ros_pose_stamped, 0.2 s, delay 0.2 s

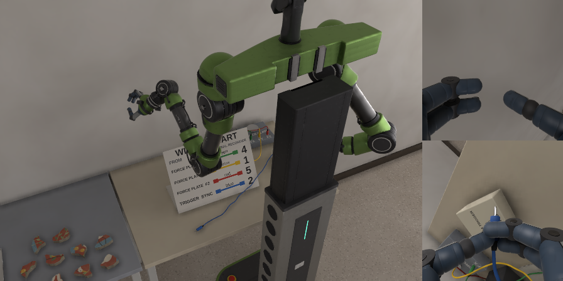R 251 -272 127, 37 -19 -91, -58 72 -38, 0, tips 0 -7 128, 12 0 127, -12 12 132. L 622 387 432, 83 43 -35, -55 55 -63, 22, tips 0 20 129, 12 -19 131, -12 -19 130. Base. Camera -890 757 1487, 68 -35 -65, -48 -88 -3
right_pose: {position: {x: 0.2509, y: -0.2721, z: 0.1272}, orientation: {x: -0.343, y: 0.915, z: -0.156, w: 0.142}}
right_gripper: {position: 0.0000}
right_thumb: {thumb_x: 0.0000, thumb_y: -0.0069, thumb_z: 0.1283}
right_index: {index_x: 0.0115, index_y: -0.0004, index_z: 0.1273}
right_middle: {middle_x: -0.0115, middle_y: 0.0116, middle_z: 0.1322}
left_pose: {position: {x: 0.6218, y: 0.3874, z: 0.4324}, orientation: {x: -0.469, y: 0.675, z: -0.076, w: 0.565}}
left_gripper: {position: 0.0225}
left_thumb: {thumb_x: 0.0000, thumb_y: 0.0202, thumb_z: 0.1294}
left_index: {index_x: 0.0115, index_y: -0.0195, index_z: 0.1306}
left_middle: {middle_x: -0.0115, middle_y: -0.0194, middle_z: 0.1303}
base: {forward: 0.0000, left: 0.0000, turn_left: 0.000}

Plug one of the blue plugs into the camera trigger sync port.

right_pose: {position: {x: 0.2850, y: -0.2741, z: 0.1292}, orientation: {x: -0.181, y: 0.928, z: -0.115, w: 0.305}}
right_thumb: {thumb_x: 0.0000, thumb_y: -0.0013, thumb_z: 0.1266}
right_index: {index_x: 0.0115, index_y: -0.0011, index_z: 0.1261}
right_middle: {middle_x: -0.0115, middle_y: -0.0037, middle_z: 0.1217}
left_pose: {position: {x: 0.6219, y: 0.3875, z: 0.4323}, orientation: {x: -0.470, y: 0.675, z: -0.076, w: 0.564}}
left_gripper: {position: 0.0223}
left_thumb: {thumb_x: 0.0000, thumb_y: 0.0210, thumb_z: 0.1296}
left_index: {index_x: 0.0115, index_y: -0.0195, index_z: 0.1307}
left_middle: {middle_x: -0.0115, middle_y: -0.0201, middle_z: 0.1302}
base: {forward: 0.0001, left: 0.0000, turn_left: 0.000}
